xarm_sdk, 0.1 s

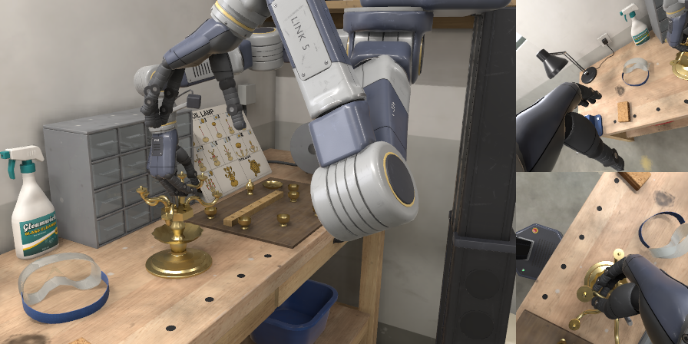R 482 49 203, -32 -57 -75, 16 75 -64, 5, tips 16 36 125, 24 56 126, 6 56 125, -10 43 56, -22 41 51. L 322 374 413, 0 0 -100, -100 0 0, 96, tips 15 12 123, 21 -106 124, 4 -106 125, -13 -107 122, -28 -104 102. Base. Camera 47 1016 536, 27 -92 -28, -96 -28 0
right.set_servo_cartesian([482.3, 49.0, 203.5, -139.5, -8.6, 160.5])
right.set_gripper_position(42)
right.move_thumb(15.6, 36.3, 124.8)
right.move_index(23.7, 56.5, 125.6)
right.move_middle(6.4, 55.7, 125.2)
right.move_ring(-9.9, 42.6, 56.1)
right.move_little(-21.5, 41.5, 51.0)
left.set_servo_cartesian([321.9, 373.7, 413.2, 179.8, -0.1, -90.0])
left.set_gripper_position(850)
left.move_thumb(15.0, 12.0, 123.1)
left.move_index(21.1, -105.7, 124.2)
left.move_middle(4.0, -106.2, 125.3)
left.move_ring(-12.5, -106.9, 121.5)
left.move_little(-28.1, -104.4, 102.2)
base.move(0.0, 0.0, 0.0)

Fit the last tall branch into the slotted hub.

right.set_servo_cartesian([482.2, 48.9, 196.8, -139.4, -8.7, 160.9])
right.set_gripper_position(0)
right.move_thumb(15.6, 47.2, 121.8)
right.move_index(22.7, 52.0, 124.3)
right.move_middle(6.0, 49.3, 122.1)
right.move_ring(-10.4, 42.2, 56.4)
right.move_little(-20.9, 40.6, 51.8)
left.set_servo_cartesian([321.8, 373.8, 413.2, 179.9, -0.1, -90.0])
base.move(-0.2, -0.2, 0.0)
